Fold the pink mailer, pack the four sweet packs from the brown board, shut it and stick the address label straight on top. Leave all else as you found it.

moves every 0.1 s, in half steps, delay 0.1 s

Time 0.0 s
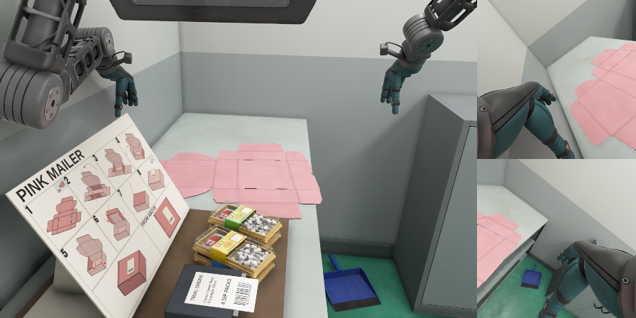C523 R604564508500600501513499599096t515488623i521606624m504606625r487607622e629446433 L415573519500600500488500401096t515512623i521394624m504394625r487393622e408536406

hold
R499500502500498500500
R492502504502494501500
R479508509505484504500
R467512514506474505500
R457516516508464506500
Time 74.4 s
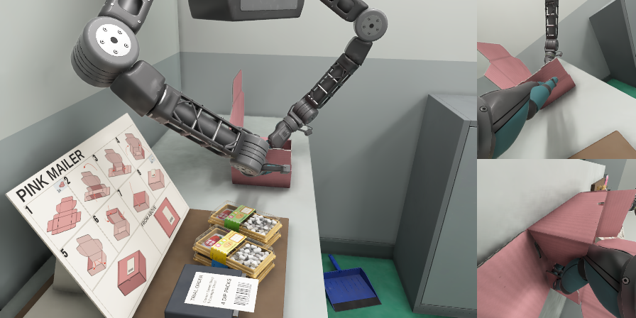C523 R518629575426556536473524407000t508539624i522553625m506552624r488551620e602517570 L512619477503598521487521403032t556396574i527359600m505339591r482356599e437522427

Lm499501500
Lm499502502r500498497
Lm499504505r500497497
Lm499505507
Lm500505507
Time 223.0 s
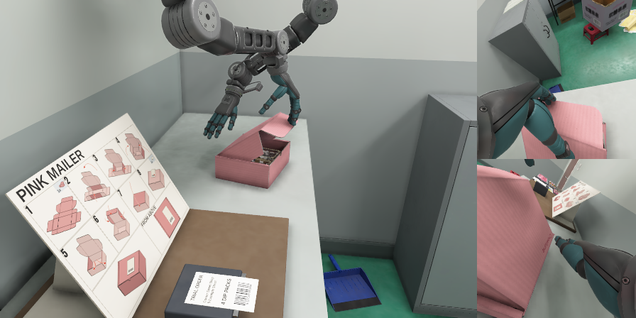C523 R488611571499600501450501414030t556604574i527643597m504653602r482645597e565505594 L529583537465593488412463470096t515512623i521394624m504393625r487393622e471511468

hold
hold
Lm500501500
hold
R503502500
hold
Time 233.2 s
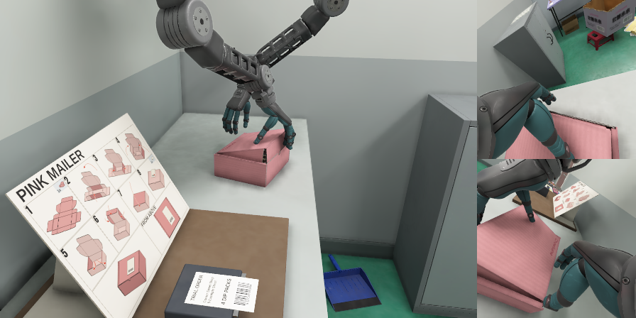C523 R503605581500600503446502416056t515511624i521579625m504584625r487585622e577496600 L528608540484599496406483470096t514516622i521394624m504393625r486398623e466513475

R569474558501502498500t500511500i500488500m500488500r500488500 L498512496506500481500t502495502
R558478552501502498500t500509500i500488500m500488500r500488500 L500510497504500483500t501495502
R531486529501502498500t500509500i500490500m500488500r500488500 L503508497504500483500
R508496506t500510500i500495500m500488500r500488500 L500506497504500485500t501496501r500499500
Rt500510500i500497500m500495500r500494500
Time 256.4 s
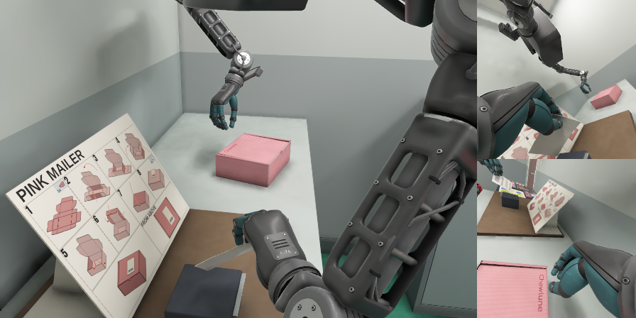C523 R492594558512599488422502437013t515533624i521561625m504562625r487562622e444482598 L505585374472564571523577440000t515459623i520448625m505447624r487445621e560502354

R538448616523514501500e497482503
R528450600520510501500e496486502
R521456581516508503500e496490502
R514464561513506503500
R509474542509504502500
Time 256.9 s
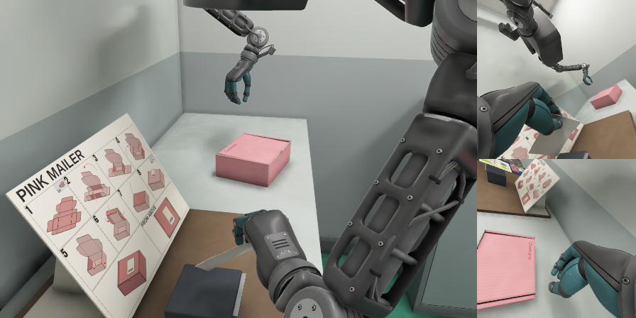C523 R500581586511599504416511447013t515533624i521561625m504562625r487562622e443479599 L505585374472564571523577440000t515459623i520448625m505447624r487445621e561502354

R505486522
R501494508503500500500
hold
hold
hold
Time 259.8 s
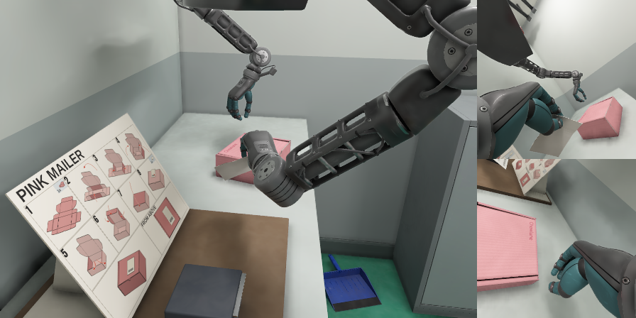C523 R501600591510599508415512449013t515533624i521561625m504562625r487562622e450490597 L508585464483564575514577437000t516459623i522449625m504446625r488445621e572513383

L502500609500504500500
L503500610500506500500
L503500610500506500500
L503498610500506500500
L505498609500506500500t501493498r500502499
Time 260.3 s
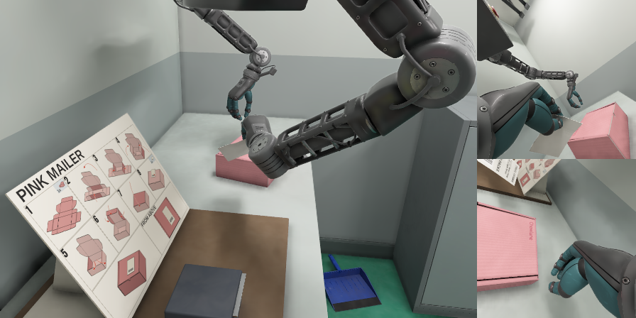C523 R501600591510599508415512449013t515533624i521561625m504562625r487562622e450490597 L509585494487564575511577437000t516459623i522449625m504446625r488446621e569522398

L502500609500506500500
L502500609500506500500
L503500610t500492497m500502499
L505500609500504500500
L517504606500506500500
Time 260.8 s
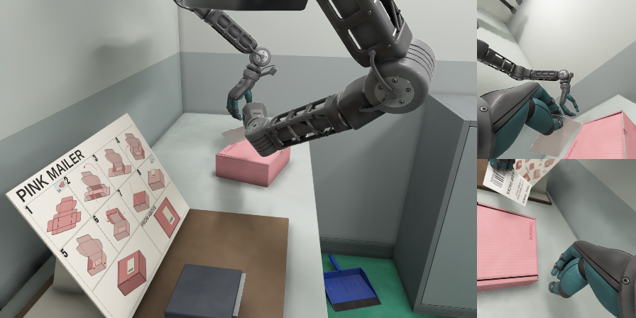C523 R501600591510599508415512449013t515533624i521561625m504562625r487562622e450491597 L509586524490564576508577436000t516459623i522449625m504447625r488446620e563528417

L528510603500508500500
L538514600498508499500
L539512593500508500500
L525506558
L510502519
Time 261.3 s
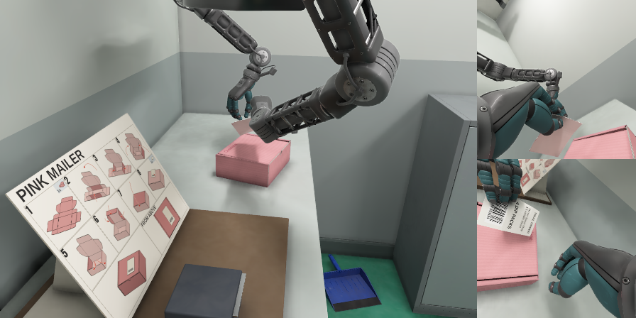C523 R501600591510599508415512449013t515533624i521561625m504562625r487562622e450491597 L517588550495564577504577436000t516459623i522449625m504447625r488446620e556529434

L501502498
hold
hold
hold
R502502488 L494512495500506500500
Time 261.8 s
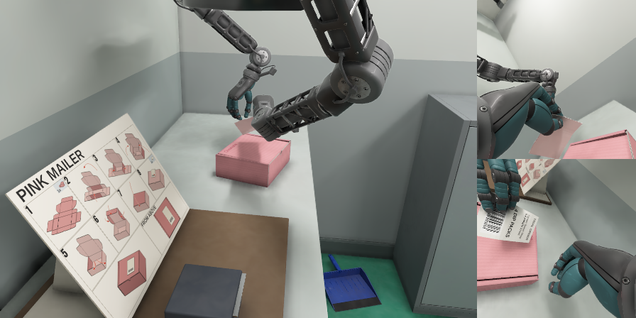C523 R501600591510599508415512449013t515533624i521561625m504562625r487562622e450491597 L518588551495564577504577436000t516459623i522449625m504447625r488446620e556529434

R504504477 L490524494500510500500
R503506471 L485530493500512500500
R505506475 L488528492500510500500
R505506475 L495532485500506500500
R505506473 L504536477
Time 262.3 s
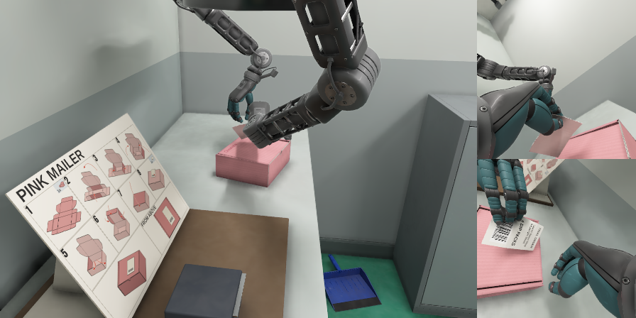C523 R502601585510599508415512449013t515533624i521561625m504562625r487562622e451492597 L515595549501564577498577436000t516459623i522449625m504447625r488446620e549533434

R506506471 L509538474
R505506475 L508538475
R504504474498502499500 L504540477
R504504474 L500538482
R503504484 L499524489
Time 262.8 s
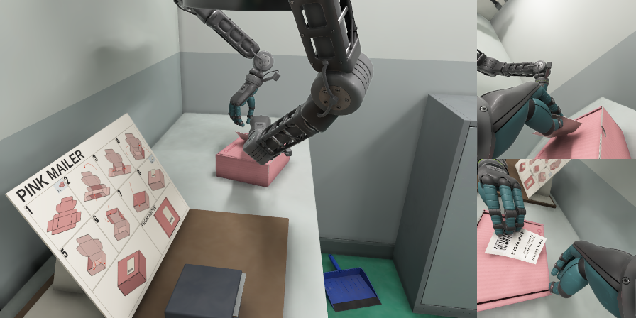C523 R503603578510599508415513449013t515533624i521561625m504562625r487562622e452493596 L517605543502564577498577436000t516459623i522449625m504447625r488446620e546535433

hold
hold
hold
hold
L510500506500490500500
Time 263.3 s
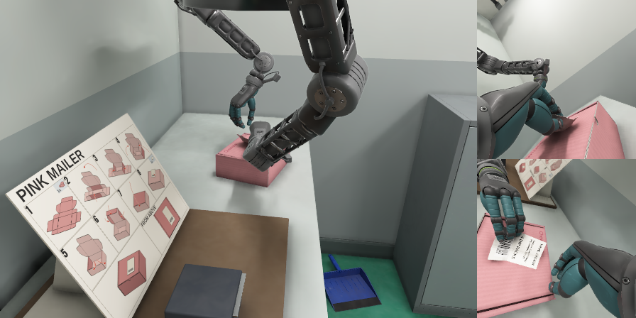C523 R503603577510599508415513450013t515533624i521561625m504562625r487562622e453493596 L517607542502564577498577436000t516459623i522449625m504447625r488446620e545535433

L521500512500478500500
L530500517500472500500
L525500516498472499500e527474523
L523500517500472500500e520478520
L522500514499474502500e513482522
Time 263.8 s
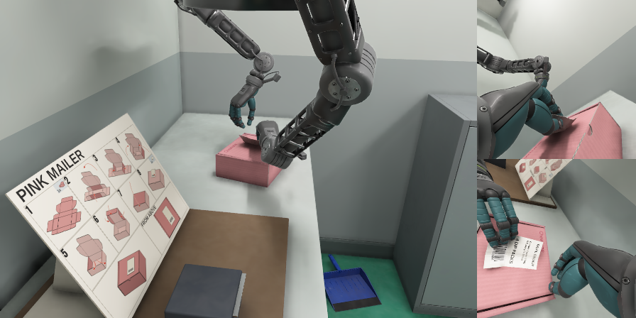C523 R503603577510599508415513449013t515533624i521561625m504562625r487562622e453494596 L522607545486564576512577437000t516459623i522449625m504447625r488446620e552529439

L515500510499482502500e508488515
hold
hold
hold
hold
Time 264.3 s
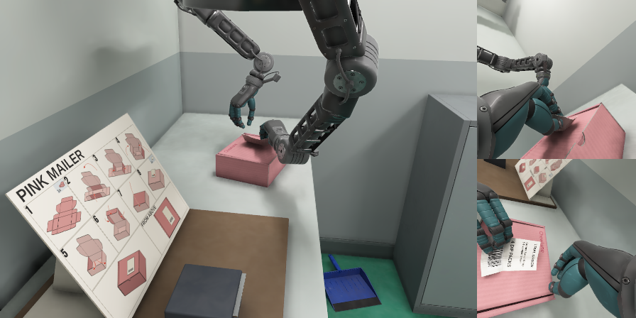C523 R503603577510599508415513450013t515533624i521561625m504562625r487562622e453494596 L524607547478564573518577438000t516459623i522449625m504447625r488446620e553527441

hold
R513508472505492488500 L501504498497500497500
R527514444507486477500 L500508497494500495500
R531518427508484472500 L500514494490500494500e502504488
R531518432508484472500 L500516494490500494500e499508486
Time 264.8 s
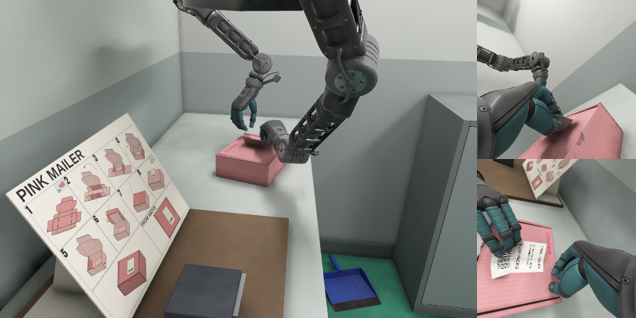C523 R507605569520597512420523445013t515533624i521561625m504562625r487562622e451494596 L524609546479567571519574436000t516459623i522449625m504447625r488446620e554528440

R521524447504490483500 L500512494e496506492
R511530465501496493500
R504530483 L499502502
R500524494 Lt501490497r500502499
R497512500
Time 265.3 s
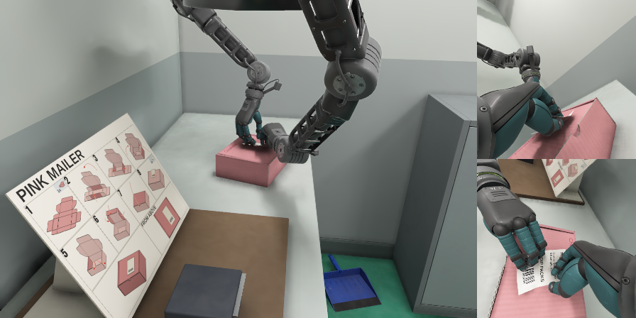C523 R512612559530594516427533441012t515533624i521560625m504560624r487562622e453499594 L524611545481570569521571433000t516460623i522449625m504447625r488446620e553528439

hold
Ri500503501m500503502
Ri500504501m500504502
R500506503i500505501r500502500
R500492503i500505502m500505503
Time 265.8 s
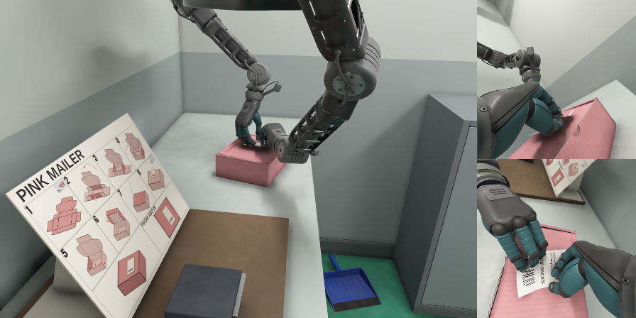C523 R511612559529594516427533441011t515533624i521558624m504558624r487561622e453499594 L524611545481570569521572433000t516460624i522449625m504447625r487446620e553528439

R502480507i500505502m499506503
R513482524m499503501
R529490543i500499499m500499499r500499500
R537498552i500498499
R532500548m501498499
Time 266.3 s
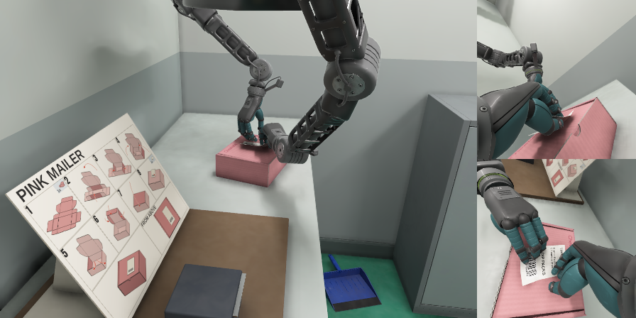C523 R516609565530594516427533441015t515533624i521563626m504563626r487562622e455497594 L524611546481570569521572433000t516460624i522449625m504447625r487447620e553528439

R521506531i500499500
R507514511m500499500
R500520500
R497518500 L500500500
R500510500 L502494501502500501500
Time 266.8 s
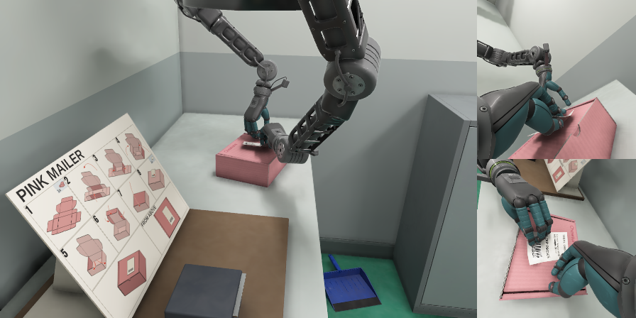C523 R519612570529594516427533441012t515533624i521560625m504560625r487561622e457499594 L524611546481570569521572433000t516460624i522449625m504447625r487447620e553528439

L500490500503500503500
R500508500m500503501 L501486498505500504500
Ri500503501m500504501 L500486500505500504500
Ri500504501m500505502 L500484503505500504500
Rr500501500 L497482503506500502500
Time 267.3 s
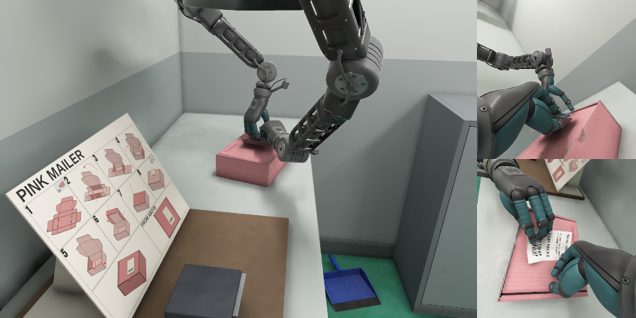C523 R519612570529594516426533441011t515533624i521559624m504558624r487561621e457499594 L524608546479567571519574436000t516459624i522449625m504447625r487447620e555528438

Ri501505501m499506502 L495480503
Ri501505502m499506503 L495482503504500501500
Ri501506502 L497488503
Rm500506503
Rm500507503
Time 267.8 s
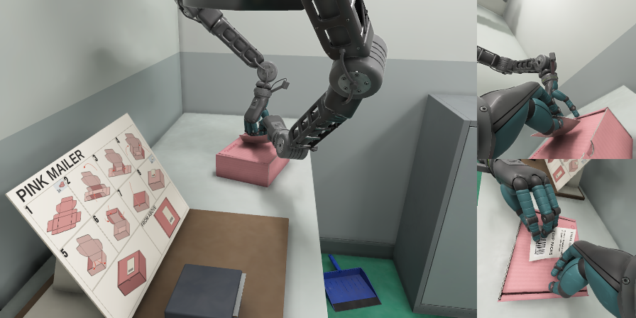C523 R519612570529594516426533441011t515533624i521559625m504559624r487562621e457499594 L522603547478564573518577438000t516459624i522449625m504447625r487447620e556527438

Ri501506502
R500506500i500507502
R500492500m499507503
R493480502500500503500m499507503 L498502499500502500500
R470472511498506512500i500502500 L494504495500508500500
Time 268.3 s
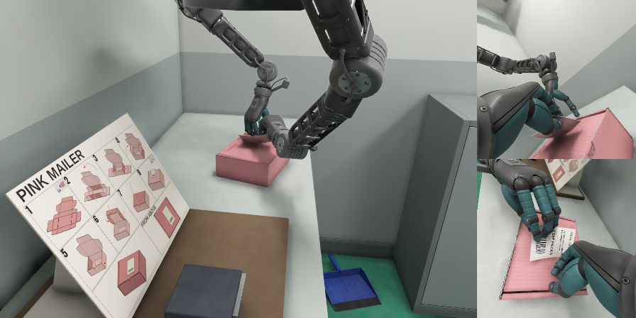C523 R519611570529594516426533441017t515533624i521565627m504565627r487562621e457498594 L523603547478564573518577438000t516459624i522449625m504447625r487447620e555527438

R445468527495514522500i500497499m500497499 L491508492500514500500
R433470532491518526500i500496499m501495498 L488510490500516500500
R437474531491516526500i500496499m501495498 L489510488500518500500
R459484518494510519500 L490510487500518500500
L489512488500518500500
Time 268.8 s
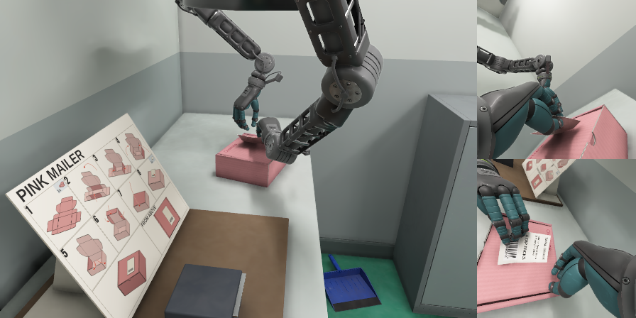C523 R504603577512599508415514449014t515533624i521562625m504562626r487562621e453493596 L521605545488564576509577436000t516459624i522449625m504447625r487447620e550533432

L494514492496510499500
L500516494493504496500e491510489
L505516497490500497500e496506492
L501518496490500497500
hold
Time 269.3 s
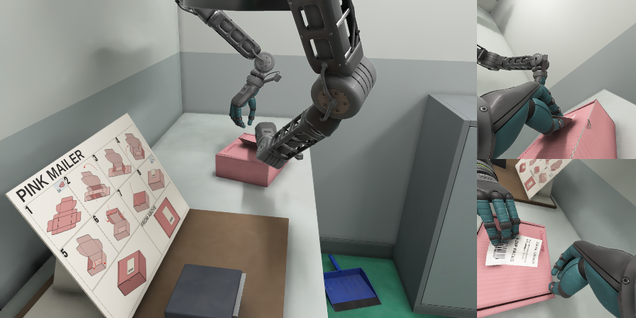C523 R504603577510599508415512450014t515533624i521561625m504562626r487562621e453493596 L520609543494569572507573432000t516459624i522449625m504447625r487447620e547535430

L501504498
hold
hold
R508508460503494487500 L498500499500502500500
R516518422507486477500 L497502497
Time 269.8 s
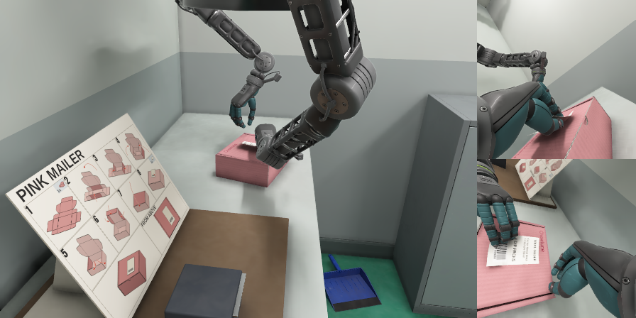C523 R504603576511599508415514449014t515533624i521561625m504562626r487562621e453493596 L520610542495570572507572431000t516460624i522449625m504447625r487447620e547535429

R518522402508482472500e480514493 L495502496499504502500
R520520409508484472500e484520491 L497500497
R511524444504490483500 L497500497500502500500
R504528480501496493500 L498500499
R500528500
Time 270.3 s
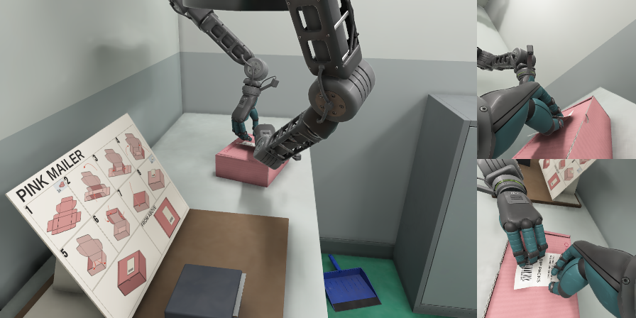C523 R509609557529594517426533441014t515533624i521561625m504562626r487562621e451498594 L519611542496570571505571430000t516460624i522449625m504447625r487447620e546536428

R499522502
hold
hold
Ri500504501
Ri500504502m499504502
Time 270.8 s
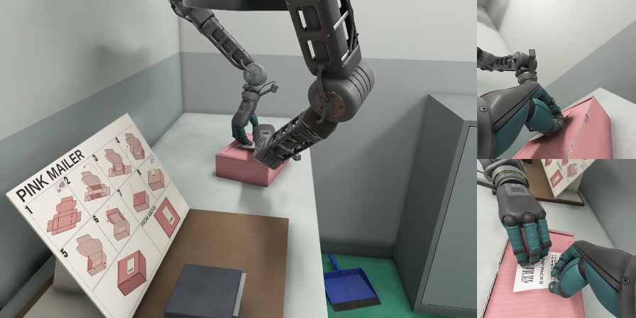C523 R508612557529594516427533441011t515533624i521558624m504558624r487561621e451499594 L520610542496570571505572430000t516460624i522449625m504447625r487447620e546536428

Ri500505502m499505502 Lt500492498i499507498m500501500
Lt500497499i499502499m500500499r500501500
R499508502i500506502m499506503 Lt500501500i500499500m500499500r500499500
Ri501507502 Lt500503500i500496500m500496500r500496500
Rm500507503 Lt500505500i501495500m500494501r500494500
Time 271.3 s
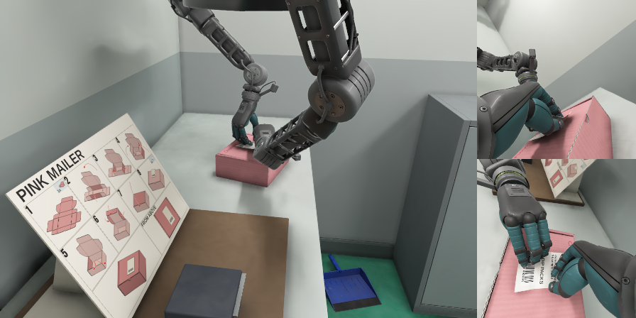C523 R509612557529594516427533441011t515533624i520558625m504559624r487562621e451499594 L519610542496570571505572430000t516461624i522448625m504447624r487446620e546536429

Ri501508502 Lt499508500i500490500m500492501r500493501
Rm500507503 Lt499509500r500495501
Ri501508502m500508503 Lt499508500r500497501
Ri501509502 Li499498500r500498501
hold
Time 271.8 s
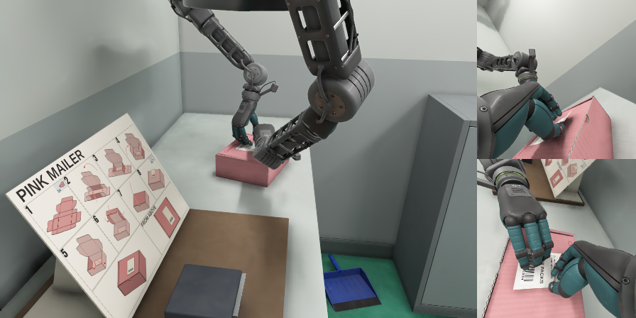C523 R509612557529594516427533441012t515533624i521559625m504560625r487562621e451499594 L519610542496570572505572430017t515470624i522438625m504438626r487439621e546536429

Rm499508503
Ri500509502m499508503
hold
Rm499508503
Ri501509502
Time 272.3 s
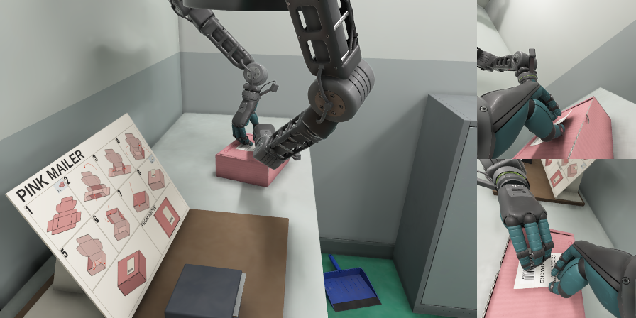C523 R509612557529594516427533441012t515533624i521560625m504560625r487562621e451499594 L519610542496570572505572430017t515470624i521438625m504438626r487438622e546536429

Rm500509503 Lt500503501
Ri501510502 L501502496
Rm500509504 L507498485
L512496473
L517496467t500503501
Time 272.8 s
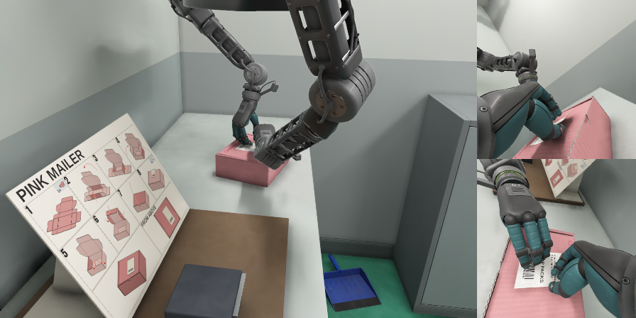C523 R509612557529594516427533441013t515533624i521561625m504561625r487562621e451499594 L521610540496570571505571430018t515471624i521438625m504438626r487438622e548536426

L516494466t500501501
L519488459t500499500
R497510497 L521484447t500496500
R498496496 L522474437
R504482493 L519466432
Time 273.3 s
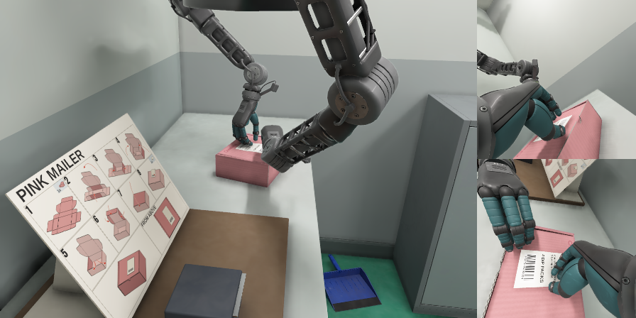C523 R509611557529594517427533441014t515533624i521562625m504562626r487562621e451498594 L526607529496570571505571430018t515471625i521438625m504438626r487438622e556533414

R525484479m499506502 L519460432
R548492468i500495499m500498499 L516460438e527476428
R559498461i499492498m500493497 L512474461
R554502464 L503492484
R532508480i500496499m500495498
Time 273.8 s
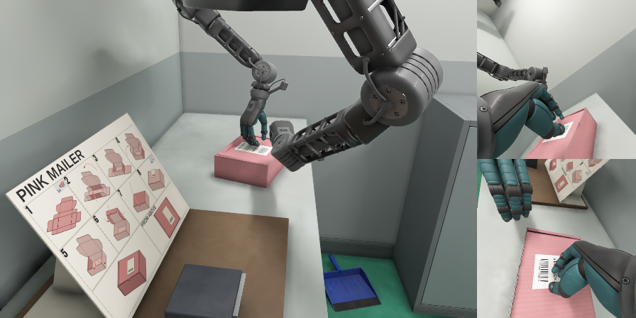C523 R519609550529594516426533441016t515533624i521564626m504564627r487562621e460502592 L530598514496570571505571430016t515469625i521438625m504438626r487438622e562529400

R513516490
R501522496i500499500
R501520498 L499500502
R500512500
hold
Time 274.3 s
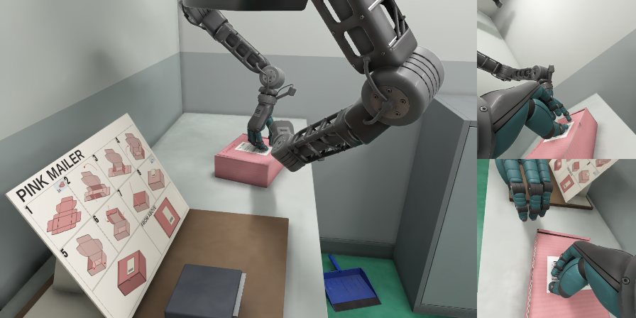C523 R522613548529594516427533441011t515533624i521559624m504558624r487561621e462505590 L529598515496570571505572430016t515469625i521438625m504438626r487438622e562529401

Ri500503501m500504502
Ri500504502
R499504502i500505502m500505502r500501501 L501494496t500505499i500495500m500494499r500494500
R499490502m500506503 L502466476t500517499i500483500m500485499r500482500
R496474507t500494500i500512501m501512502r500506500 L505442460t500527499i500472500m500478500r500475500
R490466533498502506500t500482500i500520500m501518500r500517500 L504454467t500523500m500481501r500481500
